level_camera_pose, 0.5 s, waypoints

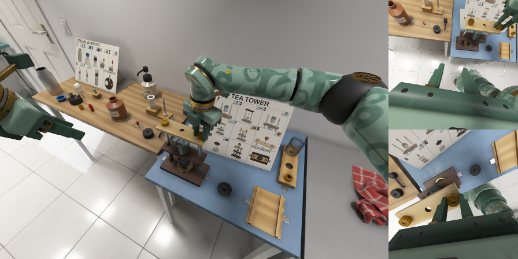R 22 402 370, -1 100 0, 75 0 -66, 27. L -286 275 268, 29 87 40, 82 -1 -57, 42. Base. Head -4 45. Camera 663, 0 71 70, 100 0 0
R505601343499600500575500434027 L428569317529587540582499443042 B500500500 E500500

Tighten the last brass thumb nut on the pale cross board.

R506600343499600500548500412017 E501500
